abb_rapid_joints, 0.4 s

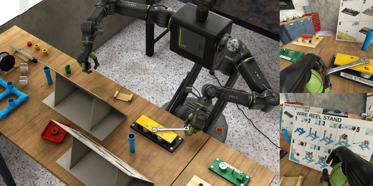R joints 104 67 -92 92 -77 54 -145, 555 -282 146, 2 52 -86, 100 -1 1, 8, tips 18 31 107, 18 63 108, 7 44 74, -10 40 66, -22 39 59. L joints 52 62 -49 125 38 -80 102, 513 252 40, 35 -37 -86, -78 -63 -4, 5, tips 18 -33 106, 19 -61 108, 6 -46 62, -11 -43 55, -22 -42 50. Torso joints 316. Base. Camera 1493 802 1497, -52 -44 -73, -63 78 -2
T_ROB_R: MoveAbsJ [104.0,66.8,-91.8,92.4,-76.9,53.6,-144.9], vmax, fine, tool0;
T_ROB_R: g_MoveTo 7.5;
T_ROB_R: Set_thumb [18.0,30.8,106.6];
T_ROB_R: Set_index [17.7,62.6,107.8];
T_ROB_R: Set_middle [6.7,44.0,73.8];
T_ROB_R: Set_ring [-9.8,40.2,65.6];
T_ROB_R: Set_little [-21.5,39.4,59.4];
T_ROB_L: MoveAbsJ [52.2,61.7,-48.7,124.6,37.7,-79.9,102.1], vmax, fine, tool0;
T_ROB_L: g_MoveTo 5.4;
T_ROB_L: Set_thumb [18.1,-32.7,105.6];
T_ROB_L: Set_index [18.6,-60.6,107.8];
T_ROB_L: Set_middle [6.2,-45.6,61.8];
T_ROB_L: Set_ring [-10.6,-43.4,55.2];
T_ROB_L: Set_little [-22.1,-42.1,50.2];
Set_torso [316.0];
Set_base [0.0,0.0,0.0];

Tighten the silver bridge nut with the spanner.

T_ROB_R: g_MoveTo 7.4;
T_ROB_R: Set_thumb [17.5,31.5,106.1];
T_ROB_R: Set_index [18.3,62.0,107.9];
T_ROB_R: Set_middle [6.7,44.0,73.9];
T_ROB_R: Set_little [-21.2,38.7,58.6];
T_ROB_L: MoveAbsJ [51.7,63.6,-47.9,120.9,41.8,-72.2,95.2], vmax, fine, tool0;
T_ROB_L: g_MoveTo 0.0;
T_ROB_L: Set_thumb [18.5,-38.4,102.6];
T_ROB_L: Set_index [20.2,-50.7,103.2];
T_ROB_L: Set_middle [6.1,-45.6,61.7];
T_ROB_L: Set_ring [-10.4,-43.1,55.1];
T_ROB_L: Set_little [-21.7,-41.9,50.5];
